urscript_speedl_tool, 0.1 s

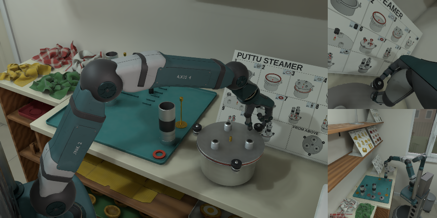R 280 645 870, 0 100 0, 93 0 37, 21, tips 16 23 124, 15 74 126, 6 43 74. Base. Camera 781, -1 56 83, 100 2 0

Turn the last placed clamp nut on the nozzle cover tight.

speedl(in_tool([-0.044, -0.038, 0.000, 0.00, 0.01, 0.12]), a=5)
rq_move(203)
set_thumb([0.000, 0.000, 0.000])
set_index([0.000, 0.000, 0.000])
set_middle([0.000, 0.000, 0.000])
set_base([0.000, 0.000, 0.00])
